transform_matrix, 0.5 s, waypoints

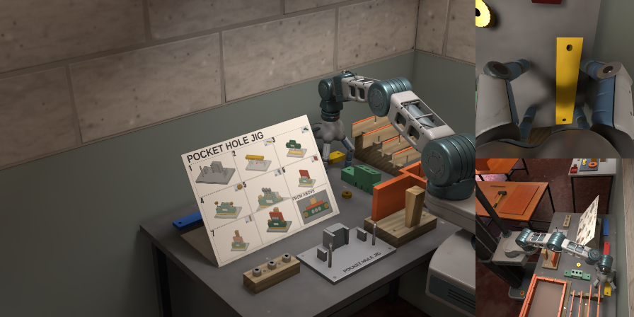R 755 -187 22, 8 -1 -100, 59 -81 6, 123, tips 0 -71 157, 71 0 158, 0 71 157, -71 0 157. Base. Camera -401 1237 926, 67 -60 -44, -68 -73 -4
matrix: 0.804 0.588 0.085 0.755 0.591 -0.806 -0.013 -0.187 0.061 0.060 -0.996 0.022; gripper: 0.123; thumb: 0.000 -0.071 0.157; index: 0.071 0.000 0.158; middle: 0.000 0.071 0.157; ring: -0.071 0.000 0.157
base: 0.000 0.000 0.000

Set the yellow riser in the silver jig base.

matrix: 0.806 0.589 0.052 0.733 0.590 -0.807 -0.004 -0.184 0.039 0.034 -0.999 0.021; index: 0.071 0.000 0.157; middle: 0.000 0.072 0.157; ring: -0.072 0.000 0.157
